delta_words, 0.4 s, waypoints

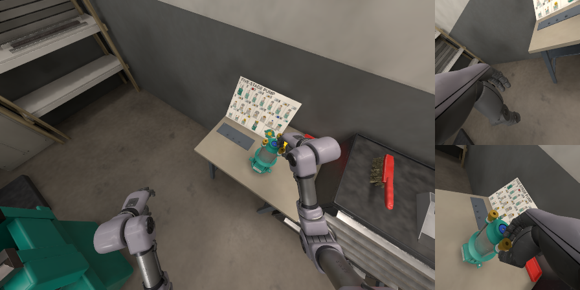R 293 587 303, 2 100 0, -9 0 100, 30, tips 14 24 124, 22 69 125, 5 68 125, -11 40 60, -27 38 55. L -286 659 82, -5 100 -2, 12 -1 -99, 60, tips 15 -10 125, 24 -84 126, 5 -84 125, -14 -85 122, -36 -84 109. Base. Camera 1643, 0 87 49, 100 0 0

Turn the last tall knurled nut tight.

R near 2 tipnear 1 ccw 54 tipleft 1 close 2t501500500i500497500m500500501r500500505l500500504 L right 0 tipaway 0 open 1t500500500i500500500m500500500r500500500l500500500 B500500500
